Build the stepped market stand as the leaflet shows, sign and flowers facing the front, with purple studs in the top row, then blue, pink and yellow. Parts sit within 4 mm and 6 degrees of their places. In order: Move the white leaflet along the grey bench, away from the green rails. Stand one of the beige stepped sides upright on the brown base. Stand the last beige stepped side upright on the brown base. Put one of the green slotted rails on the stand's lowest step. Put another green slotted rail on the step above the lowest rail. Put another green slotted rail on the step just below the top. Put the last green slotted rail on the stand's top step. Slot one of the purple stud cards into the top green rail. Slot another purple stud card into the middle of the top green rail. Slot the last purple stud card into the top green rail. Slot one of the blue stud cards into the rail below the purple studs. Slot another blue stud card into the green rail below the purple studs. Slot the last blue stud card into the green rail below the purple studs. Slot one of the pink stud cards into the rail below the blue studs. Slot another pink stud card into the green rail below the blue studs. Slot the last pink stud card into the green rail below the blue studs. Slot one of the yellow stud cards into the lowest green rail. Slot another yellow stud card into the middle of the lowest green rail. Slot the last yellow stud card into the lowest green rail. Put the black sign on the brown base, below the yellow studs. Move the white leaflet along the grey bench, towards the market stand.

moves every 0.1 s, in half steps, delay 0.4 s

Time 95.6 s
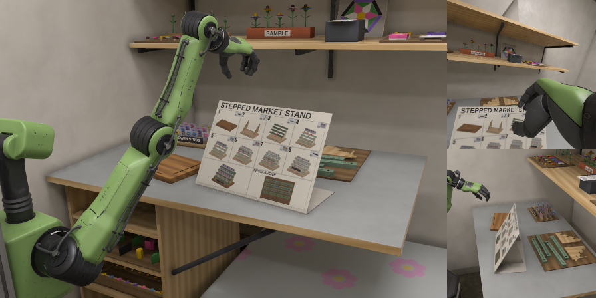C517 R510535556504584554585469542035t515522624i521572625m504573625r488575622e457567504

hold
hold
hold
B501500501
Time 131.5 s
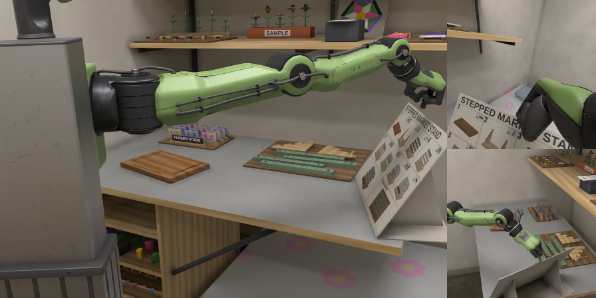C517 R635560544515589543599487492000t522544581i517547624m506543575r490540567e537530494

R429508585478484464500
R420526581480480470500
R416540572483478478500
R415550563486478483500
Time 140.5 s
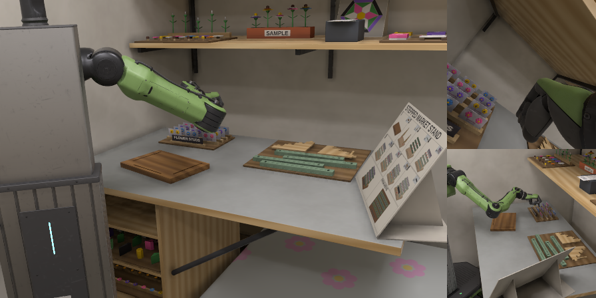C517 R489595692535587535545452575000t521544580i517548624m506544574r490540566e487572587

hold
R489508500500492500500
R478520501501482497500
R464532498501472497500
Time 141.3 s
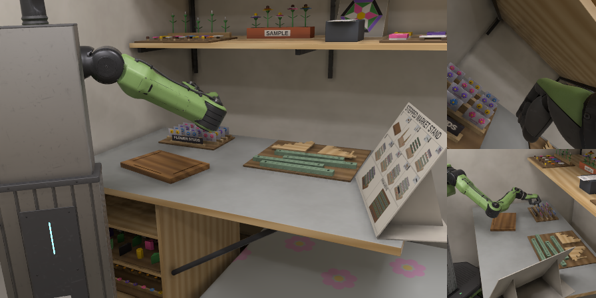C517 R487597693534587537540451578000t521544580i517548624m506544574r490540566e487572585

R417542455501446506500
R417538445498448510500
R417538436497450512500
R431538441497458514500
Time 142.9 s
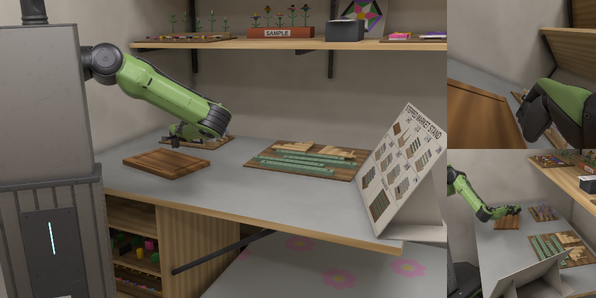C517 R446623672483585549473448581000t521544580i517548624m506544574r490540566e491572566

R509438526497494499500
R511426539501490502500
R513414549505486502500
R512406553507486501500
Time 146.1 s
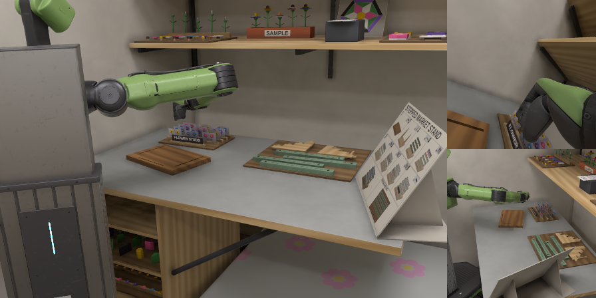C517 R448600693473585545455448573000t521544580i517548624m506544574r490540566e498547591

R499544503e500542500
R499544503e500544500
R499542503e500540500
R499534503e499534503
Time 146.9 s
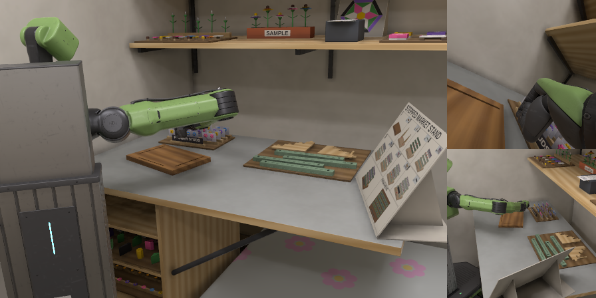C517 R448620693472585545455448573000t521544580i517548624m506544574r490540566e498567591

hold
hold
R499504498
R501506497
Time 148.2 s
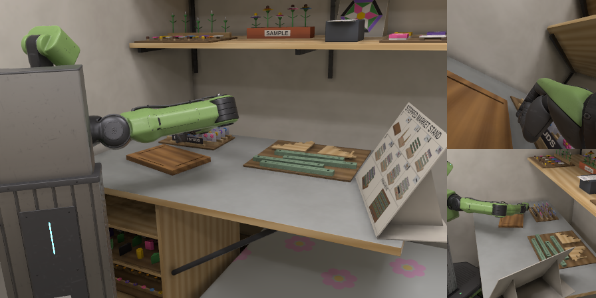C517 R448624693472585545455447572000t521544580i517548624m506544574r490540566e498571591

R500516500e500518500
hold
hold
hold
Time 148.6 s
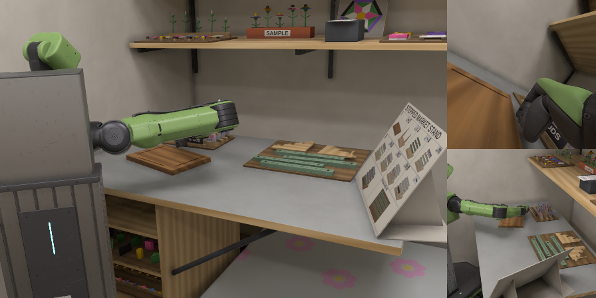C517 R448629693472585545455448572000t521544580i517548624m506544574r490540566e498575591

hold
R499502492500488500500
R497502484500478500500
R496500480498474501500
R494500476498472501500i499503501
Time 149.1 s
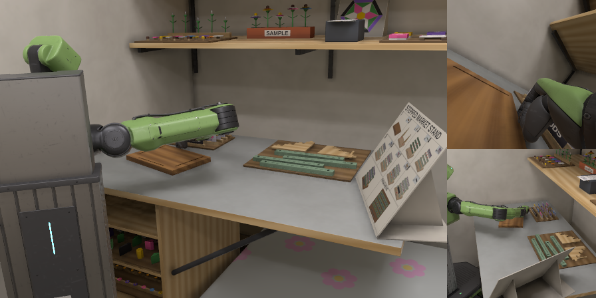C517 R448630693472585545455447572000t521544580i517548624m506544574r490540566e498577591

R489500470498472501500
R490500467498470501500i500499500
R490498463499468503500i501495499
R489500459499468503500
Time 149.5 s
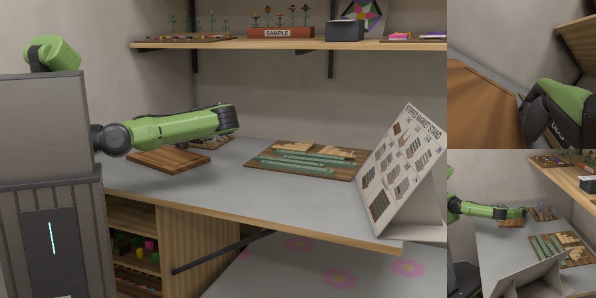C517 R448631690467585540446448566000t521544580i517552626m506544574r490540566e498577591

R488500457498468501500i501493498
R488500457498468501500i501492498
R488498457498470501500i501492497
R488498457498472501500i501492497
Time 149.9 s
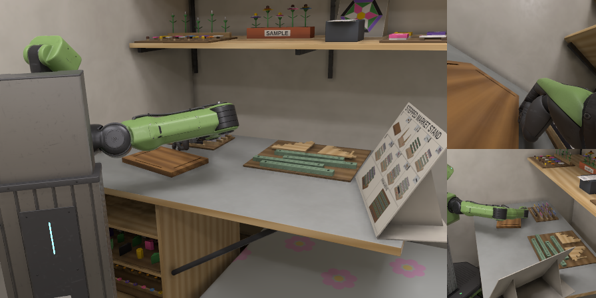C517 R446630683458585532434448553000t521544580i516555627m506544574r490540566e498577591

R487498455498472501500i501495498
R487500455498474501500i501496498
R490500463498478501500
R492500473500484500500
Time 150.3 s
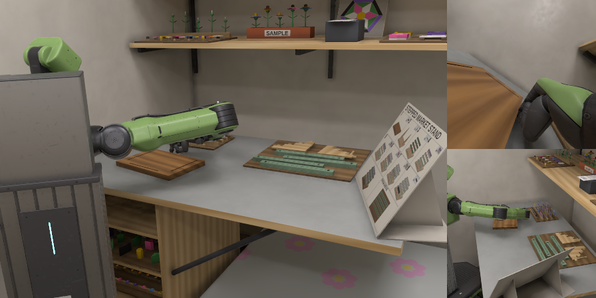C517 R443631674451585520424447537000t521544580i517547624m506544574r490540566e497576592

R495500485500492500500i500498499
Ri500499500
hold
R500500500500502500500
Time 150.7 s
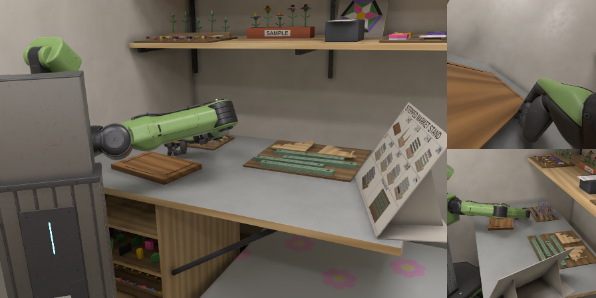C517 R441631665448585510418447523000t521543580i518543623m506544574r490540566e496575593

R498500501i500502501
Ri499504501
hold
hold
R497494499i499506502e500490500
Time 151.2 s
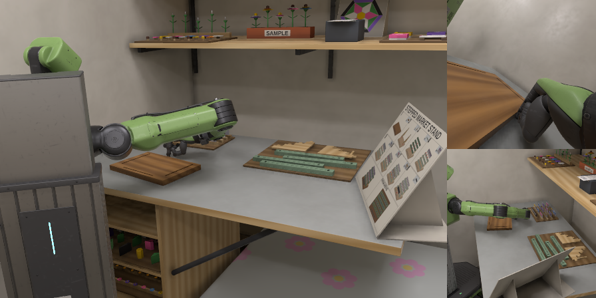C517 R441631664447585508418447520000t521544580i518543623m506544574r490540566e496574594

R499482498i499507502e500478500
R499468498e500466500
R497460499e500460500
R498464501i499503501e500464500
R501480502i500502501e500478500
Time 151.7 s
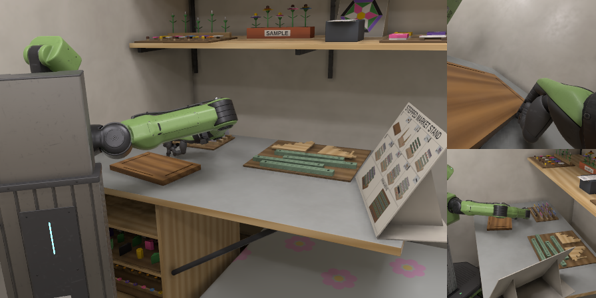C517 R441630664447585508418447520000t521544580i518545624m506544574r490540566e496574594

hold
Ri500499500
hold
hold
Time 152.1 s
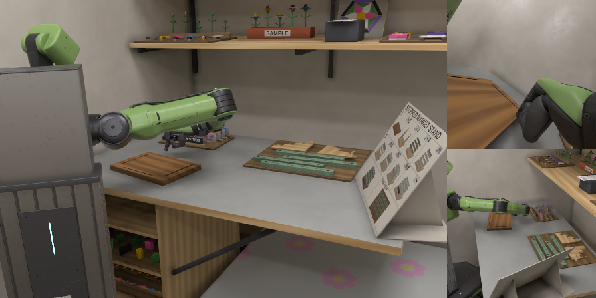C517 R440622664447585509418447520000t521544580i517548625m506544574r490540566e496566594

Ri500501500
Rt500501507i499511503
Rt498490531i497531505
Rt495466544i496547503
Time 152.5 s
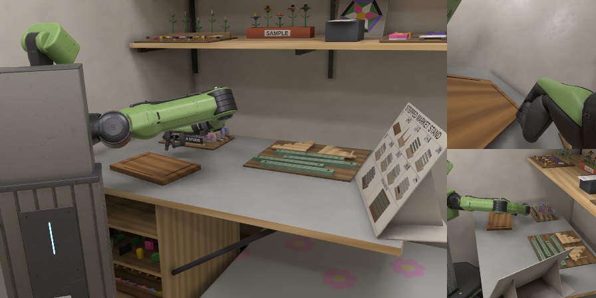C517 R441622664447585509418447520000t521544580i517547624m506544574r490540566e496565594

Rt495447534i499545498
Ri500533495
Rt498472500
Rt499488498
hold
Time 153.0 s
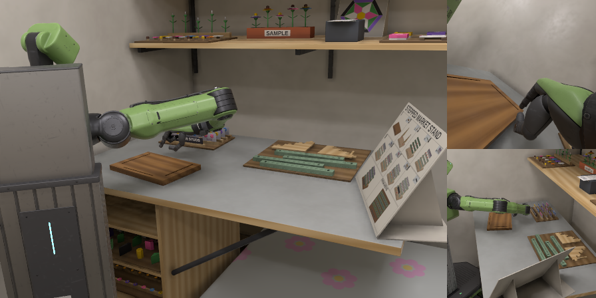C517 R441622664447585509418447520020t518527618i514581629m506544574r490540566e496565594

hold
hold
hold
hold
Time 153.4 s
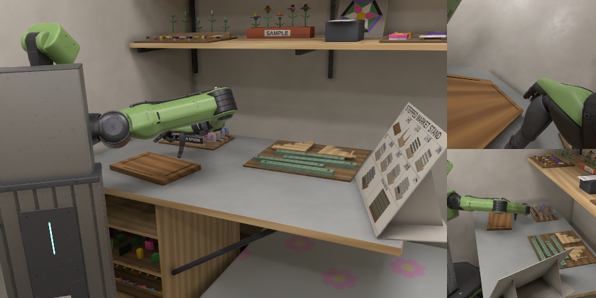C517 R441622664447585509418447520071t515488623i515604624m506544574r490540566e496565594

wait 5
R506484513506504499500t500507502i500497501
R515468530513508499500i500495501
R525460548522514499500i500499501
R537456565530520498500t500510502i500494502m500500499r500501498
R551452576537526495500t500501500i500501500m499500500r500501500
R559448579541530493500t500507501i500493502m500500499r500500499
R563446575541532493500t500496499i500502499m500500501r500500501
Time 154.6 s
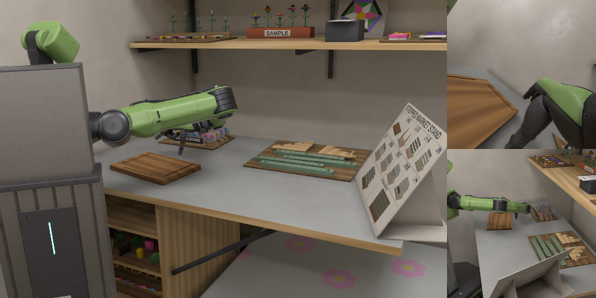C517 R442618667448584514418446520065t515492624i515601625m506544574r490540566e496564593

R568446571539534494500t500505501i500494501m500500499r500500499
R574446566537536495500t500512501i500488501m500500497r500500497
R579446561536536493500t500497499i500503499m500500501r500500501
R585446555534538494500m500500501r500500501
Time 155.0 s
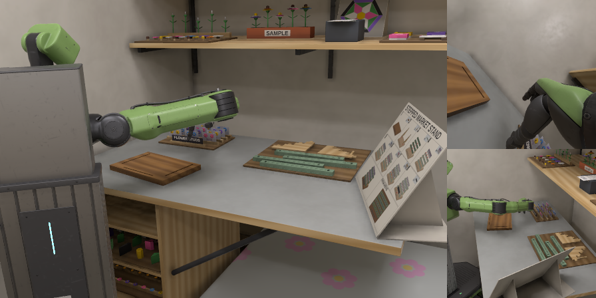C517 R453608684456578544420444520058t515498625i515598626m506544574r490541566e497567591

R588446547532538493500m500500502r500500502
R590448541530538493500
R594448535528540494500
R600450528525542493500
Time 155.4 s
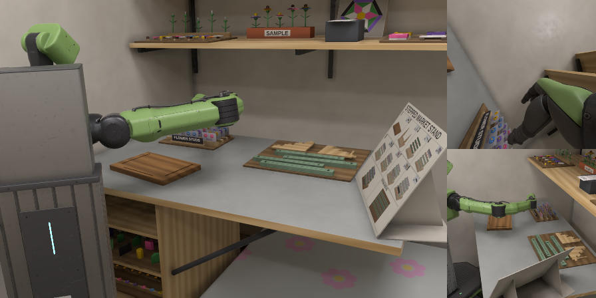C517 R470595699475563573423441525046t515505626i515588627m506544572r490540564e498571589

R603452521524542494500
R604458513522542495500
R606462508518544496500
R609468500516546497500
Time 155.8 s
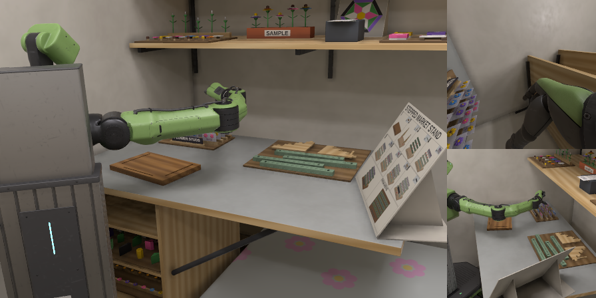C517 R491583709502545589429438533061t515495624i515599625m506544574r490540566e499575588

R611472493514548498500
R610482487511548500500
R611488480507548501500
R608498472502550505500
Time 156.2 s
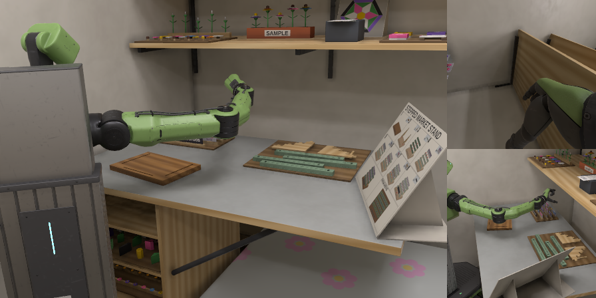C517 R516573712532531589439435545061t515495624i515599625m506544574r490540566e499580589

R606510467499550507500
R601522462496550511500
R595534458491550515500
R584548457486548517500
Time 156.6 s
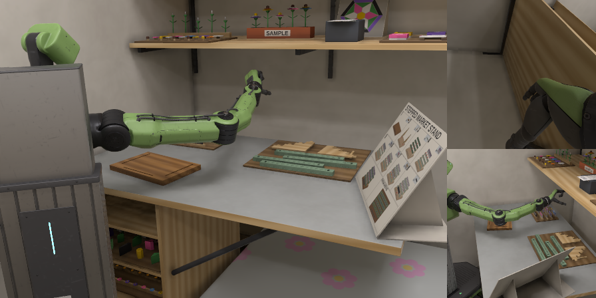C517 R542568708562524575457431558061t515495624i515599625m506544574r490540566e497585591

R569558459481546521500
R553568462476542526500
R535576465474536531500
R514578468471530534500
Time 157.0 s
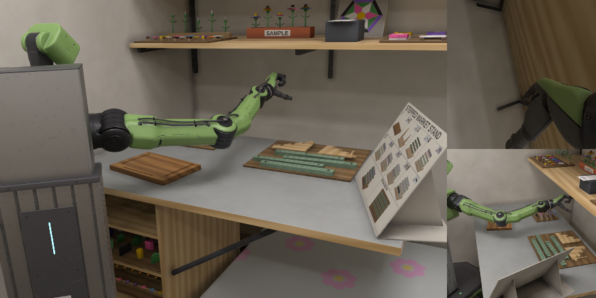C517 R565573699583532546488431571061t515495624i515599625m506544574r490540566e495589596

R494580472468524536500
R474578481466516537500
R459574487467510539500
R449562494468504538500
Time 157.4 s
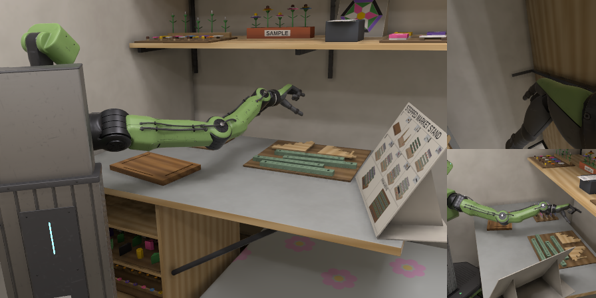C517 R577590689584553512524445580061t515495624i515599625m506544574r490540566e490592605

R446548497473500534500
R454532500480498524500
R466520502488498516500
R481510502493498509500
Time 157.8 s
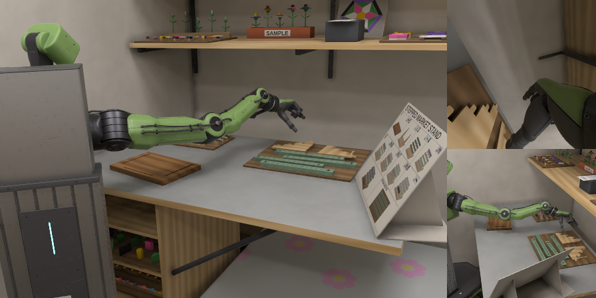C517 R572608684565574486546476585061t515495624i515599625m506544574r490540566e484590614

hold
hold
hold
R499502498
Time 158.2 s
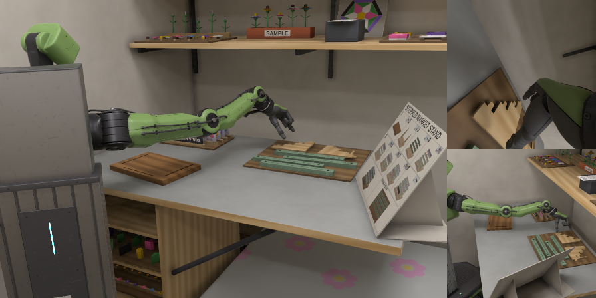C517 R562616683550583475547498588061t515495624i515599625m506544574r490540566e481587619

R499514498e500514500
R500526500e500526500
R500526500e500526500
R500512500
hold
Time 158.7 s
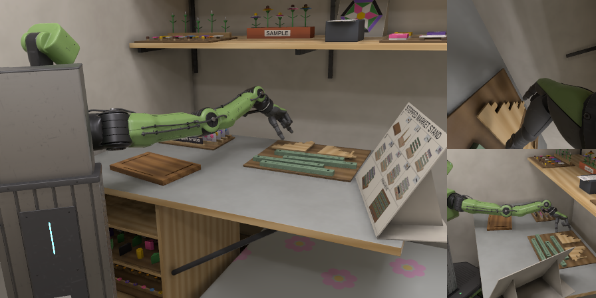C517 R561617683549583474547500588061t515495624i515599625m506544574r490540566e480586619

hold
hold
hold
R500498500
